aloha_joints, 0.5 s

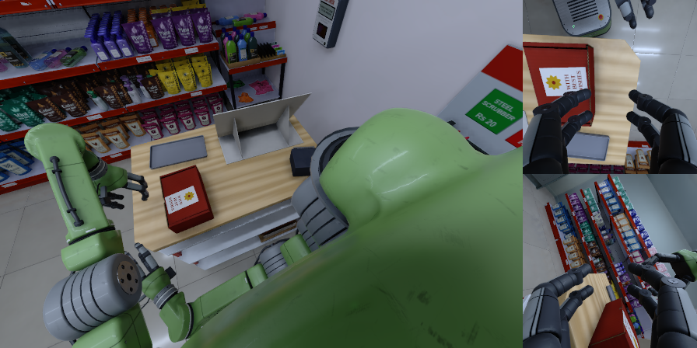R joints -76 -11 35 56 -76 -80 147, 420 194 958, 99 15 7, -1 -37 93, 52, tips 18 -34 147, 18 34 147, -18 34 147, -18 -34 147. L joints -11 7 87 20 62 -150 -33, 552 102 1049, 0 -1 -100, 29 96 -1, 53, tips 18 34 147, 18 -35 146, -18 -34 146, -18 34 147. Torso joints 746. Base. Head -41 57. Camera 86 -45 1580, 41 -36 -84, -65 -76 0
[-0.198, 0.123, 1.513, 0.346, 1.085, -2.618, -0.582, 0.42, 0.018, 0.034, 0.147, 0.018, -0.035, 0.146, -0.018, -0.034, 0.146, -0.018, 0.034, 0.147, -1.319, -0.192, 0.609, 0.983, -1.323, -1.400, 2.560, 0.41, 0.018, -0.034, 0.147, 0.018, 0.034, 0.147, -0.018, 0.034, 0.147, -0.018, -0.034, 0.147, 0.746, 0.000, 0.000, 0.000, -0.713, 0.993]

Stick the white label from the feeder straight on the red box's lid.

done
